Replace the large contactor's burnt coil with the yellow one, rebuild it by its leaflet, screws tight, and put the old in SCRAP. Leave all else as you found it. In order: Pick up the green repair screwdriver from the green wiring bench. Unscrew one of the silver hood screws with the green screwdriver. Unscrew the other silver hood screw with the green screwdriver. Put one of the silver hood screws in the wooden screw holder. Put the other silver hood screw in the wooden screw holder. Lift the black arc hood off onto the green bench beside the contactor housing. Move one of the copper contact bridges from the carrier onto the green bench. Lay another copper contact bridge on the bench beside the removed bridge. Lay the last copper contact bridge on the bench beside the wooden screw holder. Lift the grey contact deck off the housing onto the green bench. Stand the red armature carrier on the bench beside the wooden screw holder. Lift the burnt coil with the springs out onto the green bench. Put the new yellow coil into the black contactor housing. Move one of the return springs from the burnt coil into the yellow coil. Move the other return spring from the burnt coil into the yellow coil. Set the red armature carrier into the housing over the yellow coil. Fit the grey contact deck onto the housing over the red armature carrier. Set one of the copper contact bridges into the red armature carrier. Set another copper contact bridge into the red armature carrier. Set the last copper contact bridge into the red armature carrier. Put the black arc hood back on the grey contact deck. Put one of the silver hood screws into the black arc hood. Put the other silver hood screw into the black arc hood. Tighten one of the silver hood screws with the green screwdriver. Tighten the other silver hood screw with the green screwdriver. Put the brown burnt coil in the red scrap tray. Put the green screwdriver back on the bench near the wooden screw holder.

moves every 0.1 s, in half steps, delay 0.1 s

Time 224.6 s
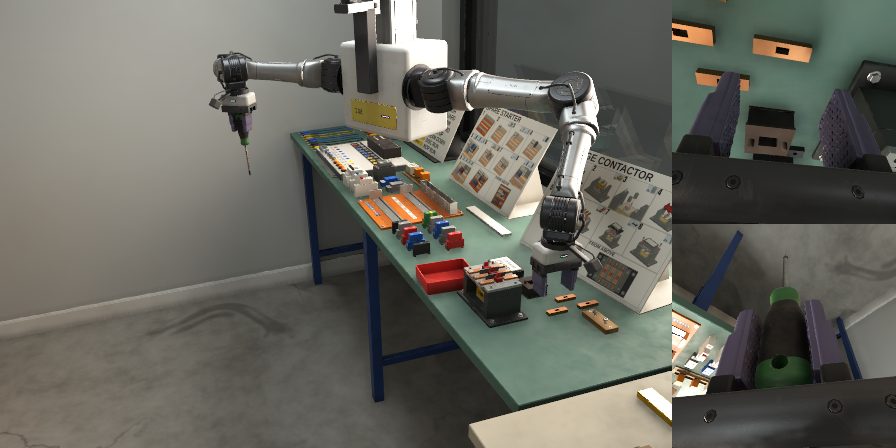C524 R414615700500600500408500539032e399580780 L605681539500600500403500475061e629586600

L503514499
hold
hold
L503516490
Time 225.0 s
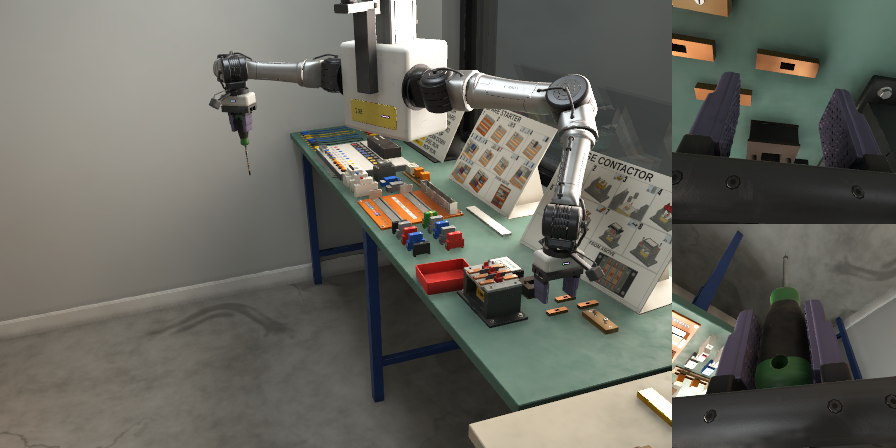C524 R414615700500600500408500539032e399580780 L606682538500600500403500474061e629587599

L505532482
L504538484
L502534492
L501520498
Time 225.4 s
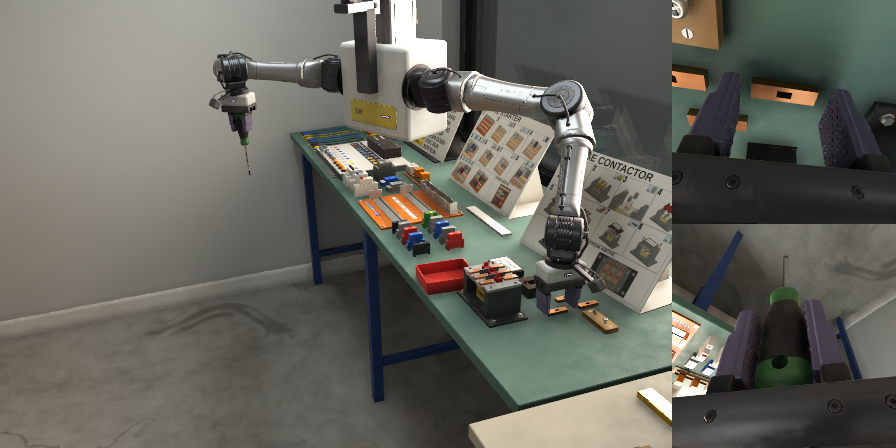C524 R414615700500600500408500539032e399580780 L606690535500600500403500474061e624590595

hold
hold
L500500500500498500460
L500500500500498500460
L500500500500500500460
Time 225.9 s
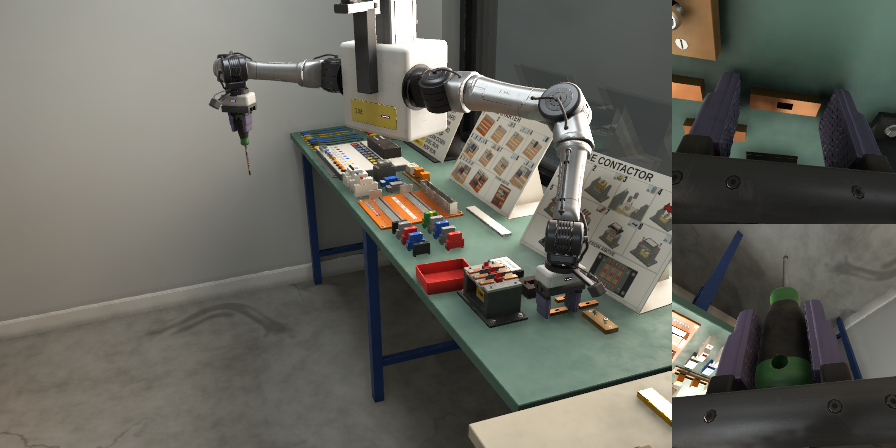C524 R414615700500600500408500539032e399580780 L606691536500600500404500474061e623590594

hold
hold
L500500500500500500460
L500500500500500500490
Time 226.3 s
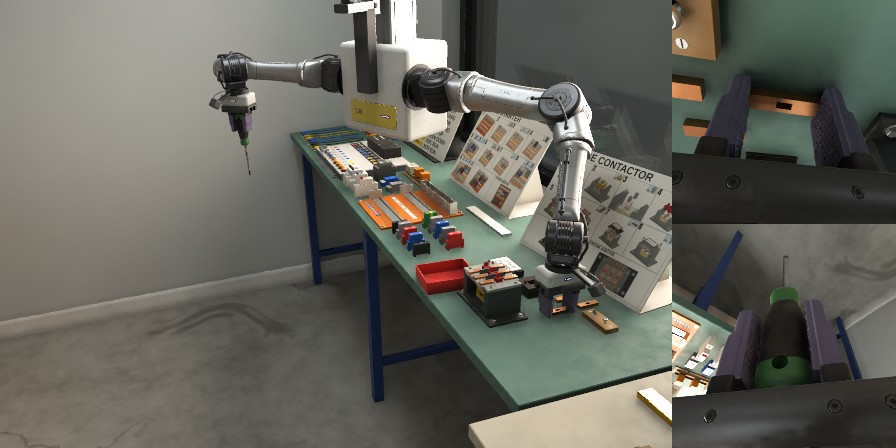C524 R414615700500600500408500539032e399580780 L606691536500600500403500474047e623590594

L500500500500500500490
L500500500500500500490
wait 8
L497476501
L495452502
L484428505
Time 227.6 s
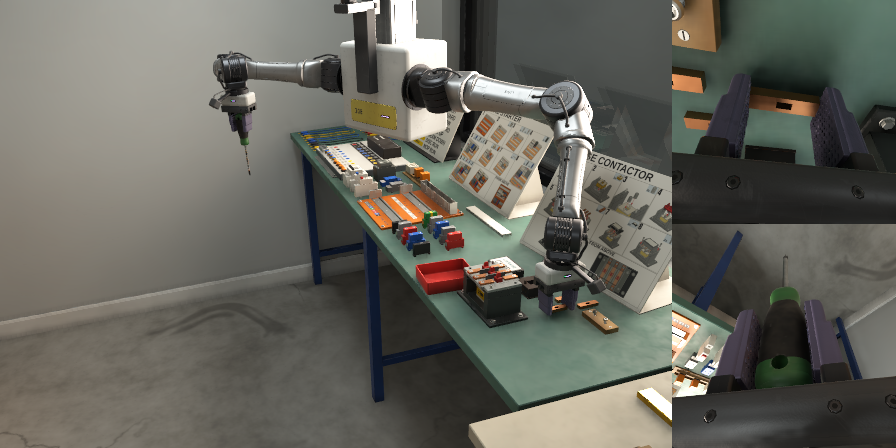C524 R414615700500600500408500539032e399580780 L606684536500600500403500474047e626588597

L468416510
L449416516
L434424520e518490521
L418438523e507498508
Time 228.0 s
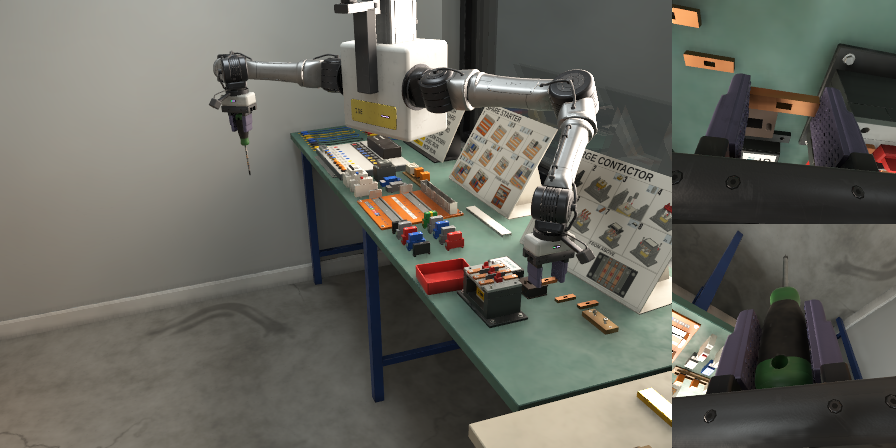C524 R414615700500600500408500539032e399580780 L596668539500600500403500474047e632584602

L409452527e497504496
L407472528
L414488527
L436504519
